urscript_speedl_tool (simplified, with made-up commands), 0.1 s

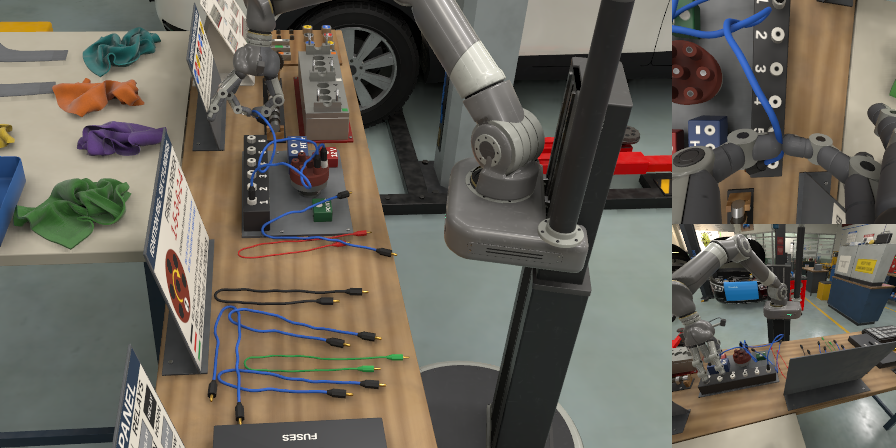R -178 987 1767, -12 95 -28, -99 -15 -8, 0, tips 0 -14 157, 30 95 176, 0 7 159, -30 95 177. Base. Camera 1171, 2 60 80, 100 -3 0

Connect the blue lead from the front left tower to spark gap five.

speedl(in_tool([-0.028, -0.101, -0.034, 0.02, -0.04, 0.42]), a=5)
rq_move(255)
set_thumb([0.000, 0.000, 0.000])
set_index([0.000, 0.000, 0.000])
set_middle([0.000, 0.000, 0.000])
set_ring([0.000, 0.000, 0.000])
set_base([0.000, 0.000, 0.00])
